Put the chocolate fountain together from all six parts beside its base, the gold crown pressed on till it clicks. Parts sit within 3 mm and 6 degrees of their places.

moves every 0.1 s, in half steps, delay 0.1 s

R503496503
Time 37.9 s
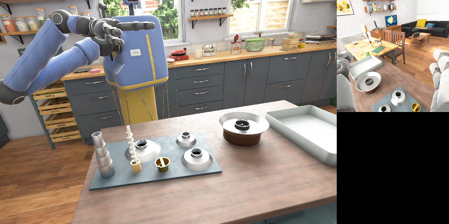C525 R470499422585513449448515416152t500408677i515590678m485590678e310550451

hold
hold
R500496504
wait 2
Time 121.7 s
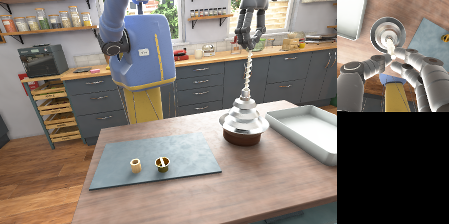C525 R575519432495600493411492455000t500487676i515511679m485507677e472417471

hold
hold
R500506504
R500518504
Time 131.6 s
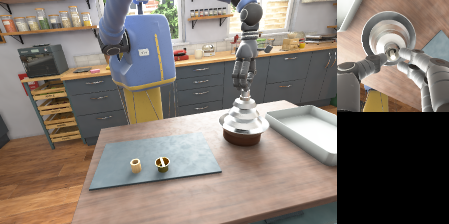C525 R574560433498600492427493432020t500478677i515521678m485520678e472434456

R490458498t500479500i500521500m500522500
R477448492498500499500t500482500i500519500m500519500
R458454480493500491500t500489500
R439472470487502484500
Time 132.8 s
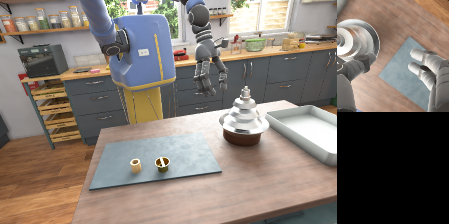C525 R535556411520593470424496436067t500455677i515544678m485544678e417429439

R417546456496502500500e426554460
R421548460499504502500e427566458
R425554462504504506500e439572459
R428562461507504509500e451566466
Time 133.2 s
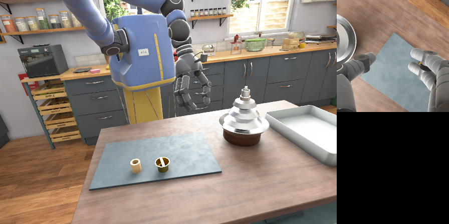C525 R517566402519593468422495437067t500455677i515544678m485544678e401442430

R430564460509502510500e452576464
R431564462512502512500e458574467
R429564461517504511500
R431562462521504513500
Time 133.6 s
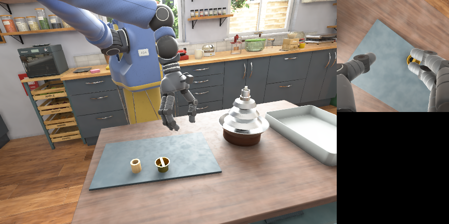C525 R502581393512596476422494438067t500455677i515544678m485544678e392455425

R431562462522502514500e480572474
R438560463522502514500e485574474
R453556473521502511500
R472544484516502509500
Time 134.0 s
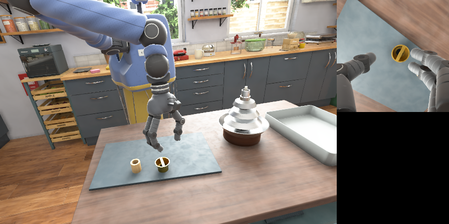C525 R487595385502600492421497439067t500455677i515544678m485544678e389468420

R487532495507500505500
R496522500
R499510502
hold
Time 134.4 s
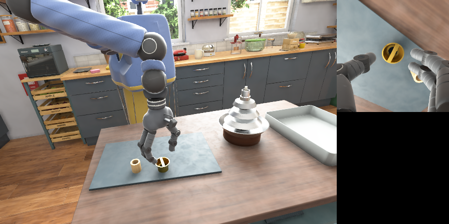C525 R485602384500600497421498439067t500455677i515544678m485544678e391471419

R501498503500500500500
hold
hold
R499502502
R498510504
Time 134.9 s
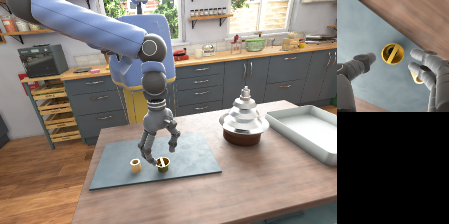C525 R485602383500600497421498439067t500455677i515544678m485544678e391471419

R500522504
R500532504
R500534504
R501528503
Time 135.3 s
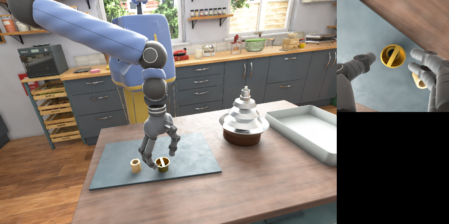C525 R484609384499600497421498439067t500455677i515544678m485544678e392475418

R501520503
R500516504
hold
hold
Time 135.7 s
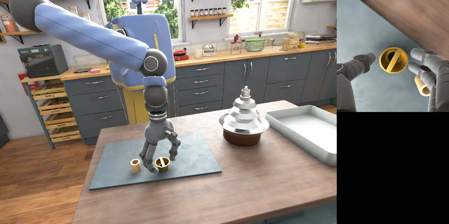C525 R484613384500600497421498439067t500455677i515544678m485544678e392477417

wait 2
Rt500504500i500496500m500496500
Rt500505500i500495500m500495500
Rt500505500m500495500
Rt500505500i500495500m500495500
